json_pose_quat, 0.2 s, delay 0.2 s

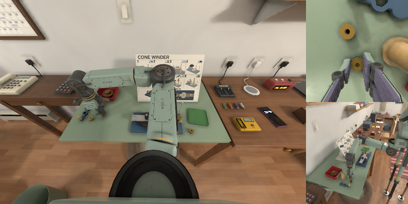R 588 326 24, 0 0 -100, 98 22 0, 22. Base. Head 1 49. Camera 234 1 542, 66 1 -75, 1 -100 0
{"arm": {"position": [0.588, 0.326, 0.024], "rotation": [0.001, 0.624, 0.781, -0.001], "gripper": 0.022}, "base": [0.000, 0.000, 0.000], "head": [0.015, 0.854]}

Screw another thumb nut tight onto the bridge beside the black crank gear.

{"arm": {"position": [0.586, 0.317, 0.047], "rotation": [0.001, 0.590, 0.807, -0.001], "gripper": 0.017}, "head": [0.013, 0.854]}
